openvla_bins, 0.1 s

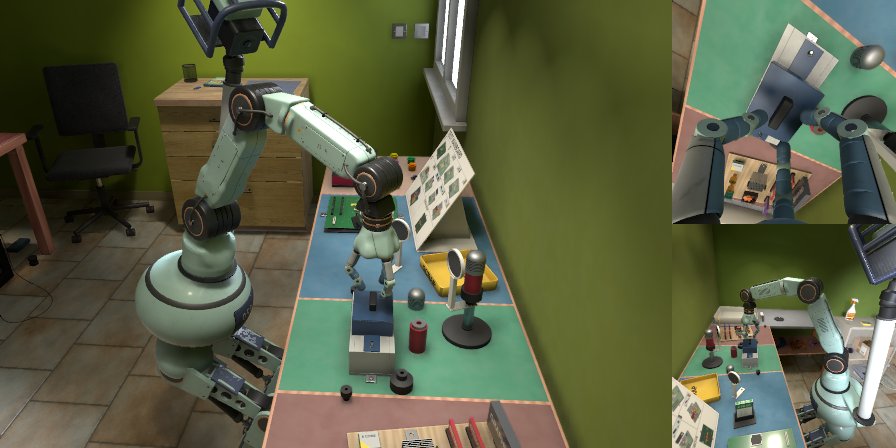R 86 132 1128, 2 88 48, 100 2 -7, 43, tips 0 -30 146, 26 15 147, -26 14 146. Base. Camera 820, -2 -88 -48

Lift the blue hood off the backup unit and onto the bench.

128 133 130 128 128 128 68 128 132 128 124 126 128 132 126 128 128 128 128
